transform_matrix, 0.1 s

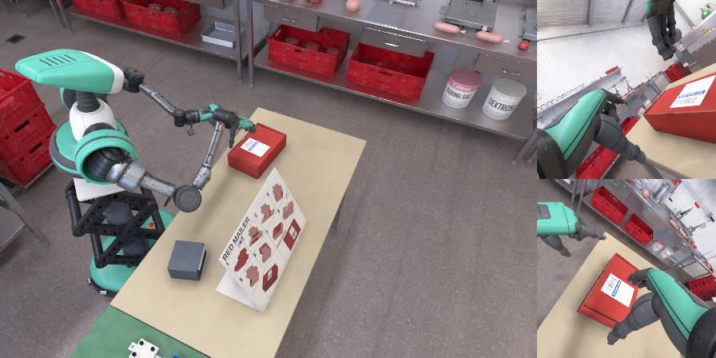R 556 -128 992, -1 -1 -100, 86 52 -1, 96, tips 15 -14 122, 21 106 123, 4 107 124, -13 106 121, -27 103 103. L 571 57 929, 71 -9 -70, -69 10 -71, 71, tips 16 12 123, 15 -106 124, 6 -44 74, -10 -40 66, -21 -39 60. Base. Camera 143 -1237 2119, 29 58 -77, 90 -44 1
right matrix: -0.515 0.857 -0.007 0.556 0.857 0.515 -0.011 -0.128 -0.006 -0.012 -1.000 0.992; gripper: 0.096; thumb: 0.015 -0.014 0.122; index: 0.021 0.106 0.123; middle: 0.004 0.107 0.124; ring: -0.013 0.106 0.121; little: -0.027 0.103 0.103
left matrix: -0.135 -0.693 0.708 0.571 -0.991 0.103 -0.087 0.057 -0.013 -0.713 -0.701 0.929; gripper: 0.071; thumb: 0.016 0.012 0.123; index: 0.015 -0.106 0.124; middle: 0.006 -0.044 0.074; ring: -0.010 -0.040 0.066; little: -0.021 -0.039 0.060
base: 0.000 0.000 0.000

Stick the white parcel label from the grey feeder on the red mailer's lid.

right matrix: -0.516 0.856 -0.016 0.526 0.856 0.516 -0.013 -0.161 -0.003 -0.020 -1.000 1.011; thumb: 0.014 -0.030 0.113; index: 0.021 0.122 0.113; middle: 0.004 0.122 0.115; ring: -0.013 0.123 0.111; little: -0.029 0.120 0.090
left matrix: -0.133 -0.693 0.709 0.571 -0.991 0.102 -0.087 0.057 -0.013 -0.714 -0.700 0.929; gripper: 0.072; thumb: 0.015 0.012 0.123
